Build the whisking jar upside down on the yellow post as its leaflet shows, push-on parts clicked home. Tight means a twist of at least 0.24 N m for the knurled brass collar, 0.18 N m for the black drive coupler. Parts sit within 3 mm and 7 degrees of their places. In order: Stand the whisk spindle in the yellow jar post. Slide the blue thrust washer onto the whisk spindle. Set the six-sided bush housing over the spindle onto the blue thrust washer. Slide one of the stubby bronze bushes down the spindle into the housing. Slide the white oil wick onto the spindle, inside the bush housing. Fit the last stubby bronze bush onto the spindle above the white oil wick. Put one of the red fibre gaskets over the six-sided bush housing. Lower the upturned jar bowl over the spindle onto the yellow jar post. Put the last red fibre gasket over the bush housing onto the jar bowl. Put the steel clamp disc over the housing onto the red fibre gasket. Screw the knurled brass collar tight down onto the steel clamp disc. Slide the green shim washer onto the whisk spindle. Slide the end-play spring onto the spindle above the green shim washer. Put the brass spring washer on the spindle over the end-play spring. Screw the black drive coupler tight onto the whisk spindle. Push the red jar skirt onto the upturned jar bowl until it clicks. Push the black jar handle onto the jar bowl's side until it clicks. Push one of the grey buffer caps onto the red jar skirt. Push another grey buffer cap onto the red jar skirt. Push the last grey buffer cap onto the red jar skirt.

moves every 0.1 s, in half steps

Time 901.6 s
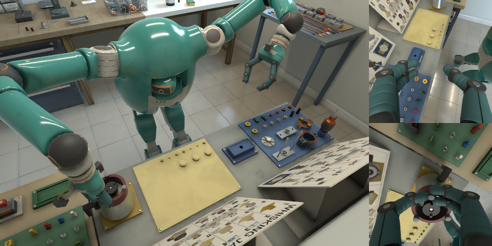C546 R442646315500600501416500554004t500487629i512507630m488510630e385580362 L566616415452576457433500574050t500534646i512467647m488467647e595570515

Rt500500499m500499500
Rt500498500i500502500m500502500
Rt500497500i500503500m500502500
hold
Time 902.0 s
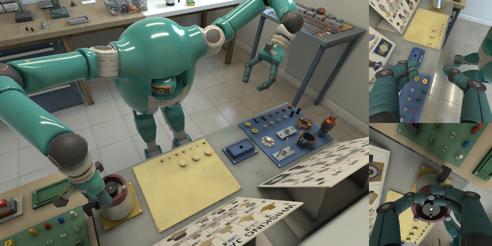C546 R442646315500600501416500554007t500485629i512508630m488512631e385580362 L566616415452576457433500574050t500534646i512467647m488467647e595570515

Rt500499500i500502500
R502496498t500501500i500502500
R506490496498500500500i500503500
R508490496t500506500i500495500m500495499
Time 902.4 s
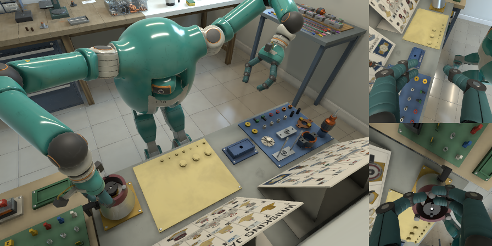C546 R442645315500600501416500554009t500485629i512511630m488513631e385580361 L566616415452576457433500574050t500534646i512467647m488467647e595570515

R506494498i500495500
R502498500t500505500m500495500
Rt500504500i500496500m500495500
R500504500t500504500m500496500
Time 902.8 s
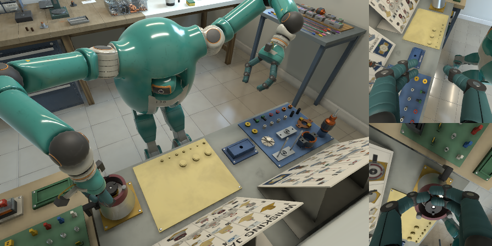C546 R443645315500600500416500554000t500491629i512506630m488507631e386580361 L566616415452576457433500574050t500534646i512467647m488467647e595570515

R500512502t500504500
R502520504t500501499i500498499m500498499
R502524504t500503498i500497499m500497499
R502532506t500502498i500498500m500498500
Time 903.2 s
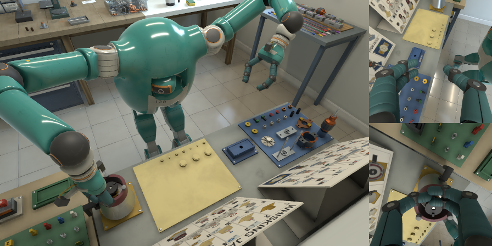C546 R443646315501600499416501554000t500493628i512502627m488503629e386580361 L566616415452576457433500574050t500534646i512467647m488467647e595570515

R502536508t500502499e504500498
R502536512e504500498
Rt500503500i500500503m500500501
R500528512t500503500i500500503
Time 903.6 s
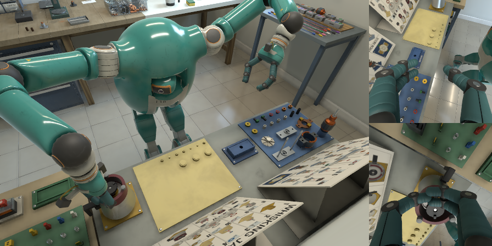C546 R443647314500600499416501554000t500493627i512500626m488502628e386579361 L566617415452576457433500574050t500534646i512467647m488467647e595571515

R498518508t500504499m500499500
R498506506i500499502
R496498504t500505498m500498499
R496494502500500500500t500501500i500501503m500501501
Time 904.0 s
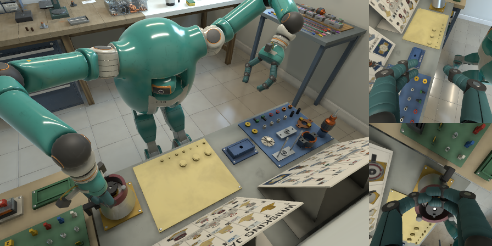C546 R443646315500600500416500554000t500494628i512500628m488502629e386580361 L567617415452576457433500574050t500534646i512467647m488467647e595571515

Ri500502502
R500498500m500501501
Rt500501500
hold
Rt500500499i500501501m500501501
Rt500496500i500506501m500505501
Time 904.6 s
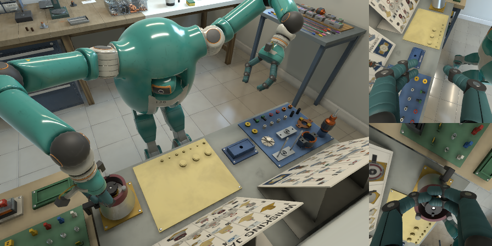C546 R443645315500600500416500554000t500493629i512503629m488503630e386579361 L566616415452576457433500574050t500534646i512467647m488467647e595571515

Rt500492501i500511501m500510501
Rt500491501i500511501m500511501
Ri500510501m500510501
Rt500497500i500508501m500508501
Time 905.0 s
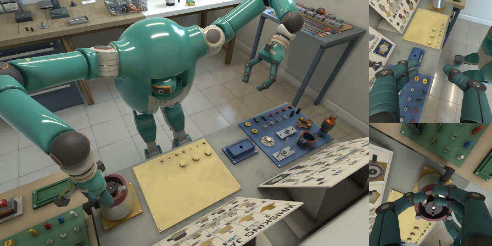C546 R443645315500600500416500554013t500484630i512514630m488514630e386579361 L566616415452576457433500574050t500534646i512467647m488467647e595571515

Rm500506501
Ri500501500m500502500
R500494500t500493500i500506500m500506500
R500482500t500492500
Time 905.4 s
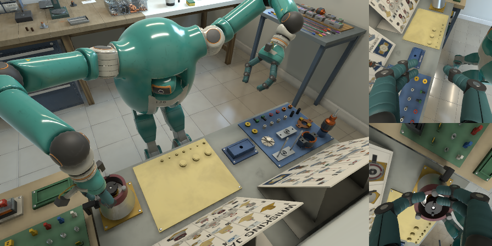C546 R443645315500600500416500554018t500482629i512518631m488518631e386579361 L566616415452576457433500574050t500534646i512467647m488467647e595571515

R500474500
R500476500t500497500
R500482500
hold
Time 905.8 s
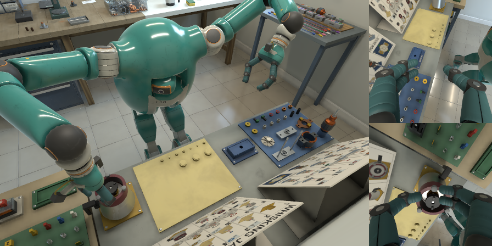C546 R443640315500600500416500554030t500476629i512523631m488523631e386578362 L566616415452576457433500574050t500534646i512467647m488467647e595571515

hold
hold
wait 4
R480500501500522500500
R460500501500544500500
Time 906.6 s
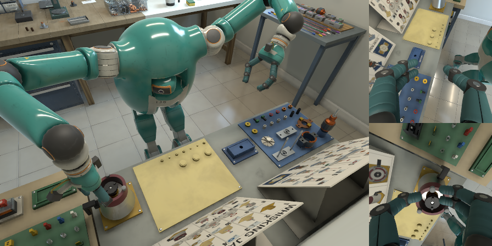C546 R440640315500600500422500563030t500476629i512523631m488523631e385578362 L567617415452576457433500574050t500534646i512467647m488467647e595571515

R448500503500554500500
R448504503500556500500
R458518503500548500500
R470534503500534500500
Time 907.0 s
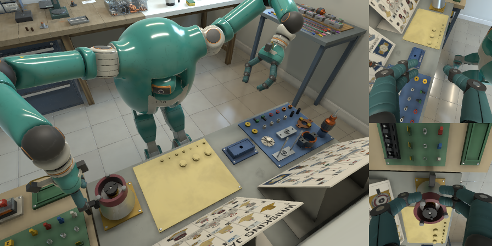C546 R430642316500600500450500587030t500476629i512523631m488523631e378580367 L566616415452576457433500574050t500534646i512467647m488467647e595571515

R486550502500516502500
R498560502500506500500
R504560502500500500500
R502554502e506504494
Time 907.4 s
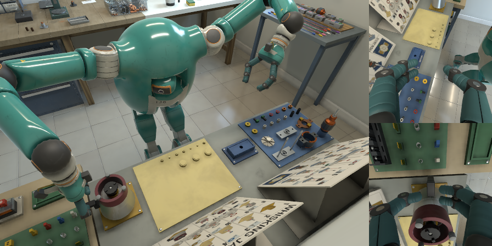C546 R430655316500600500454500589030t500476629i512523631m488523631e377583367 L566616415452576457433500574050t500534646i512467647m488467647e595571515

R504544502
R506534502
R506522500
R506512498
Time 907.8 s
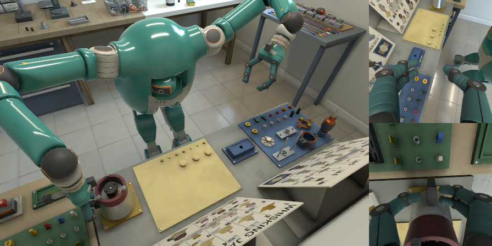C546 R430661316500600500454500589030t500476629i512523631m488523631e379583365 L566616415452576457433500574050t500534646i512467647m488467647e595571515

R506504494
R504500492
R504498492
R504500494
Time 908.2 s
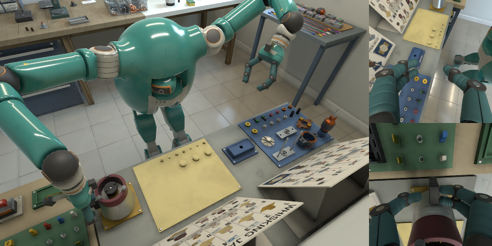C546 R431661315500600500454500589030t500476629i512523631m488523631e380583364 L566616415452576457433500574050t500534646i512467647m488467647e595571515

R502500496
hold
R498494504
R496484506
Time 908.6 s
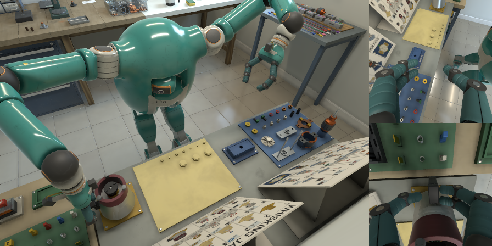C546 R431660315500600500454500589030t500476629i512523631m488523631e380583364 L566617415452576457433500574050t500534646i512467647m488467647e595571515

R494458504
R496436500
R496424498
R496424496
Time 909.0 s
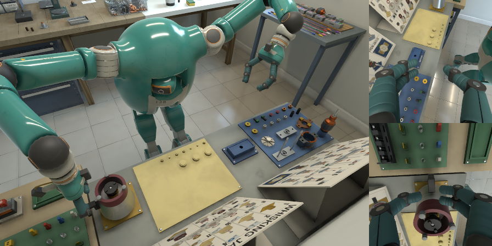C546 R430647315500600500454500589030t500476629i512523631m488523631e378581366 L566616415452576457433500574050t500534646i512467647m488467647e595571515

R496432498
R496448498
R498470498
hold
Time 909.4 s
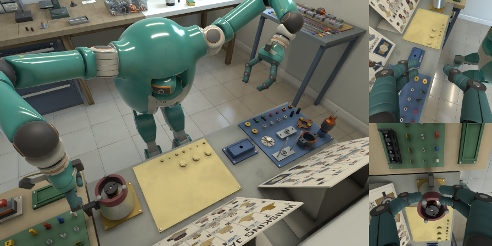C546 R430637315500600500454500589030t500476629i512523631m488523631e378580367 L566616415452576457433500574050t500534646i512467647m488467647e595571515

R500498500
R500500500
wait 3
R500480500t500493500i500507500m500507500
R502456504t500488505i500516509m500516509
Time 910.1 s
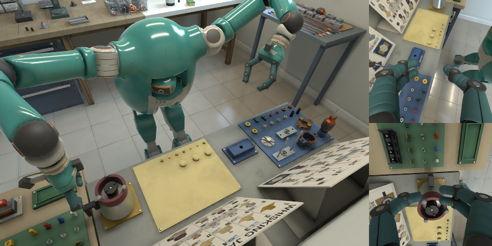C546 R430637315500600500454500589030t500476629i512523631m488523631e378579367 L566616415452576457433500574050t500534646i512467647m488467647e595571515

R502438516t500485512i500516513m500516513e498482510
R503436534t500487513
R506444556i500507506m500507506
R506456574500502500500i500503503
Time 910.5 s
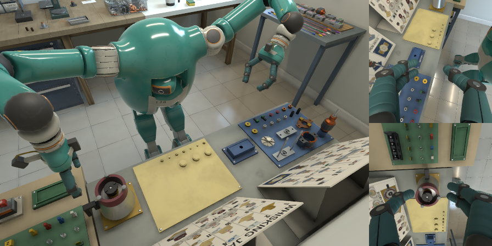C546 R431623322500600500454500589066t500458643i512541644m488541644e376577370 L566616415452576457433500574050t500534646i512467647m488467647e595571515

R506464584
R508466588
R508470586t500499500
R508472582
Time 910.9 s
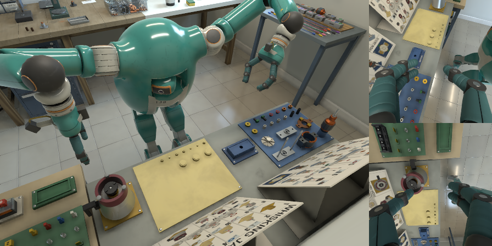C546 R433616340500600499454501589069t500457644i512543645m488543645e370577375 L566616415452576457433500574050t500534646i512467647m488467647e595571515

R506478564
R503484544
R503492522
hold
